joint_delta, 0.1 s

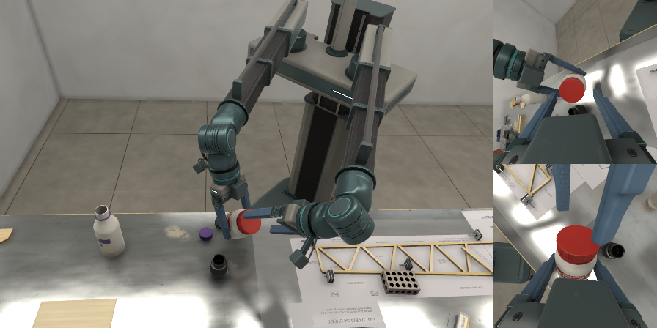R joints -24 199 201 17 -82 -67, 786 228 79, 1 31 -95, 100 -1 1, 67. L joints 22 192 196 45 -106 -164, 782 294 143, 0 -74 -68, -53 57 -63, 72. Torso joints 812. Camera 1209 564 772, -59 -45 -67, -65 75 6

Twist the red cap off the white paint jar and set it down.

R500500500500500500490
